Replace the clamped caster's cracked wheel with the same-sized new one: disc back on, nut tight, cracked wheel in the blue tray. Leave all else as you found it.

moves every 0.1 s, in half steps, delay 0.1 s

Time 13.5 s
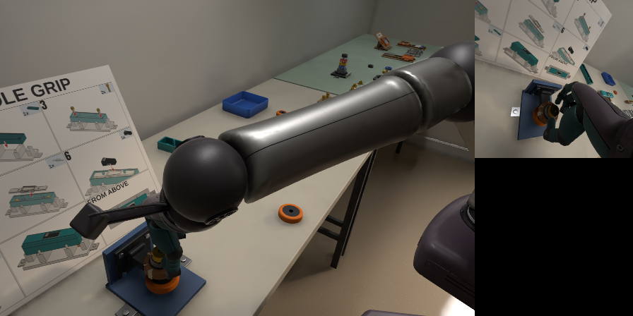C532 R482599338500600500454500589013t517527606i517567608m506543574r490540566l478539560e575533354

Ri500495500
Ri500501500
Ri500501500
Rt501506497i502491496m500500499r500500499l501500499
Rt502515493i504482491m500500497r500500497l501500497
Rt503522489i505477486
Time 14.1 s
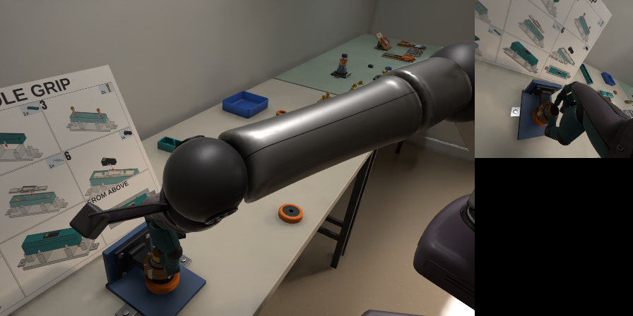C532 R481599338500600500454500589009t517530606i518565607m506543573r490540565l479539559e575533354

Rm500500497r500500497l501500497
R501498499499494501500t503523488i503477486m500500497r500500497l501501498
R503498500500480500500m500500497l501501498
R503498500500466500500m500500497r500500497l500500498
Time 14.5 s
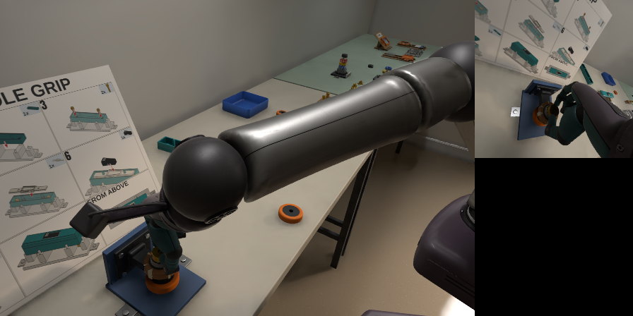C532 R481599338500600500453500588009t518530606i517565608m506543569r490540561l479540555e576532355

R501500501500456500500m500500497l500500498
R501500501500446500500m500500497r500501497l500500498
R501500501501434501500
R500500500501416501500m500501497r500501498l500501498
